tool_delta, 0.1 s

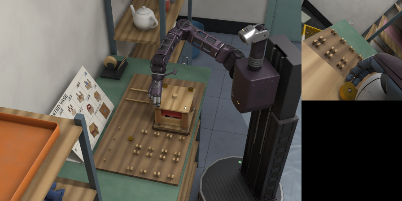R -12 1280 1412, 0 100 1, -25 1 -97, 33, tips 12 16 104, 20 62 105, 5 62 105, -8 34 55, -18 33 50. Base. Camera 1468, -3 67 74, 100 4 0

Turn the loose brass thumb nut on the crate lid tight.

R498501500500500445500t500500500i500500500m500500500r500500500l500500500 B500500500
